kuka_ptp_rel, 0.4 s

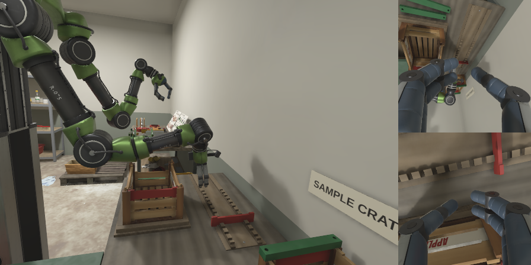R joints -5 19 86 34 -90 103, 617 -128 139, 12 -8 -99, -11 -99 6, 18, tips 0 -18 146, 12 17 146, -12 17 146. L joints 35 25 136 42 -106 -162, 500 336 471, 32 -43 -85, 95 22 24, 18, tips 0 18 145, 12 -17 146, -12 -17 146. Torso joints 739. Base. Camera 393 -850 490, 26 95 -18, 97 -25 6

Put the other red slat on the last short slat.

R: PTP_REL {A1 6.79, A2 9.38, A3 -21.26, A4 2.24, A5 4.27, A6 -14.70}
R: GRIP(18.1)
L: GRIP(18.1)
